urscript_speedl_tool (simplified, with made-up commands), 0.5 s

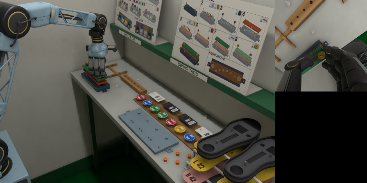R -206 679 1362, 1 100 0, -19 0 -98, 23, tips 0 -23 176, 30 14 176, 0 23 179, -30 14 177. Base. Camera 783, 0 51 86, 100 1 0

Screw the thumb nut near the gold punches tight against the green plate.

speedl(in_tool([0.000, 0.000, -0.001, 0.00, 0.00, -0.81]), a=5)
rq_move(191)
set_thumb([0.000, -0.019, 0.000])
set_index([0.000, 0.023, 0.003])
set_middle([0.000, 0.014, 0.000])
set_ring([0.000, 0.025, 0.002])
set_base([0.000, 0.000, 0.000])
